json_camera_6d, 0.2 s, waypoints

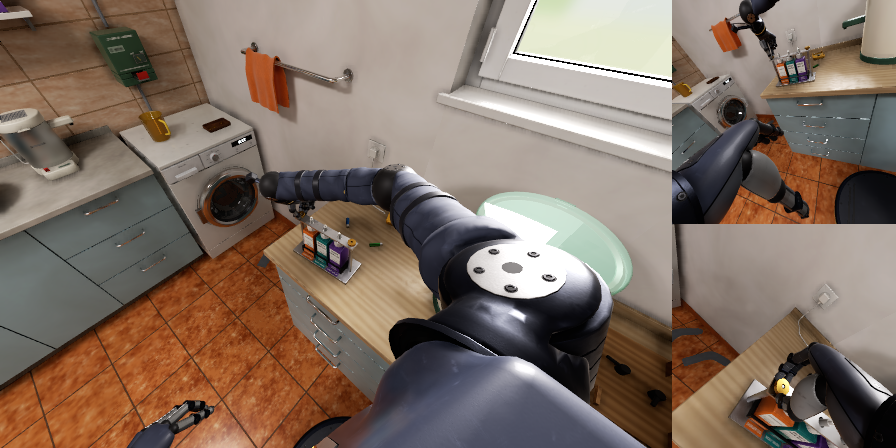R -119 -35 860, -1 68 74, 51 -63 59, 15, tips 9 32 123, 24 60 125, 7 63 125, -10 42 56, -22 42 51. L -262 417 477, 33 59 74, -7 80 -60, 96, tips 15 12 123, 21 -106 124, 4 -106 125, -13 -107 122, -28 -104 102. Base. Head -44 47. Camera 778, 0 -68 -73
{"right": {"position": [-0.119, -0.035, 0.860], "rotation": [-0.862, -0.377, 0.339, 0.507, -0.632, 0.587], "gripper": 0.015, "thumb": [0.009, 0.032, 0.123], "index": [0.024, 0.060, 0.125], "middle": [0.007, 0.063, 0.125], "ring": [-0.010, 0.042, 0.056], "little": [-0.022, 0.042, 0.051]}, "left": {"position": [-0.262, 0.417, 0.477], "rotation": [0.942, -0.143, -0.305, -0.073, 0.796, -0.601], "gripper": 0.096, "thumb": [0.015, 0.012, 0.123], "index": [0.021, -0.106, 0.124], "middle": [0.004, -0.106, 0.125], "ring": [-0.013, -0.107, 0.122], "little": [-0.028, -0.104, 0.102]}, "base": [0.000, 0.000, 0.000], "head": [-0.766, 0.821]}

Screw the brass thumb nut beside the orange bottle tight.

{"right": {"position": [-0.117, -0.035, 0.858], "rotation": [-0.779, -0.460, 0.427, 0.627, -0.574, 0.526], "gripper": 0.000, "thumb": [0.021, 0.060, 0.111], "index": [0.021, 0.049, 0.120], "middle": [0.006, 0.049, 0.118], "ring": [-0.010, 0.043, 0.055], "little": [-0.021, 0.041, 0.052]}, "left": {"position": [-0.262, 0.417, 0.476], "rotation": [0.942, -0.143, -0.305, -0.073, 0.796, -0.601], "gripper": 0.096, "thumb": [0.015, 0.012, 0.123], "index": [0.021, -0.106, 0.124], "middle": [0.004, -0.106, 0.125], "ring": [-0.013, -0.107, 0.122], "little": [-0.028, -0.104, 0.102]}, "base": [0.000, 0.000, -0.001], "head": [-0.766, 0.821]}
